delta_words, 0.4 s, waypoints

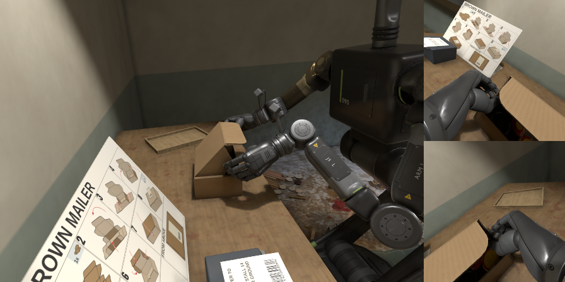R 20 367 898, -64 52 -56, -65 0 76, 10, tips 15 33 125, 22 60 127, 4 55 126, -13 58 121, -27 51 109. L 34 369 691, -74 51 44, 52 1 85, 3, tips 15 -40 123, 21 -60 126, 4 -56 124, -12 -54 121, -27 -55 109. Base. Camera 1277, -2 39 92, 100 6 0

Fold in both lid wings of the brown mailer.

R right 13 up 7 away 5 tipaway 3 ccw 11 tipright 3 open 27t500487499i499518499m500514499r500510501l499519500 L down 6 away 3 cw 1 tipright 1 close 3t502488496i499514495m500501500r500500500l500500500 B500500500
